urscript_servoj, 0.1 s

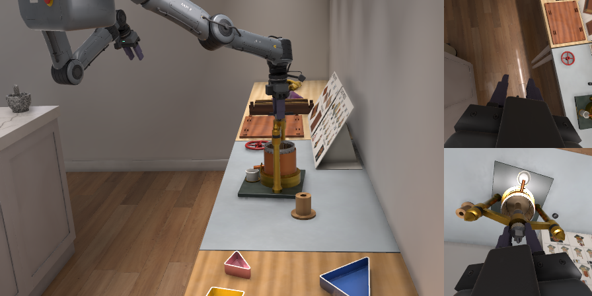R joints 49 16 -12 28 -55 -67 -97, 619 -329 288, 0 -1 -100, 56 83 0, 31. L joints 8 3 16 115 3 -90 -2, 529 402 477, 52 17 -84, 30 -95 0, 40. Torso joints 730. Base. Camera -842 -1476 758, 67 67 -30, 69 -72 -5
servoj([0.8527, 0.2747, -0.2053, 0.4956, -0.9609, -1.1652, -1.6988]) # right
rq_move(171) # right
servoj([0.1366, 0.0553, 0.2854, 1.9988, 0.0538, -1.5721, -0.0336]) # left
rq_move(147) # left
set_torso([0.730])
set_base([0.000, 0.000, 0.0000])

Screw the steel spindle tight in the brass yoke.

servoj([0.8078, 0.2510, -0.1008, 0.5509, -0.8728, -1.2478, -1.3407]) # right
rq_move(253) # right
servoj([0.1363, 0.0556, 0.2846, 1.9978, 0.0540, -1.5708, -0.0328]) # left
set_base([0.000, 0.000, -0.0003])
